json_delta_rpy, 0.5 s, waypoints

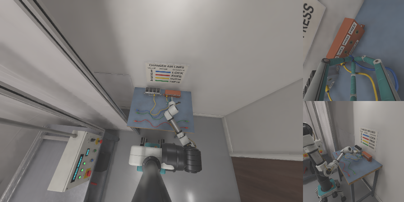R 621 -177 46, 73 0 -68, -68 0 -73, 9, tips 0 -14 200, 9 4 200, -8 4 200. Base. Camera 37 -1 1150, 44 4 -89, 9 -100 0

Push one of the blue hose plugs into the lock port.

{"arm": {"position": {"x": 7.8, "y": 1.1, "z": 0.0}, "rotation": {"roll": 0.2, "pitch": 0.0, "yaw": -1.8}, "grip": 0.00, "thumb": {"thumb_x": 0.0, "thumb_y": 0.1, "thumb_z": 0.0}, "index": {"index_x": -10.1, "index_y": -1.7, "index_z": -3.2}, "middle": {"middle_x": 10.0, "middle_y": -1.7, "middle_z": -3.1}}, "base": {"forward": 0.4, "left": -0.6, "turn_left": 0.0}}
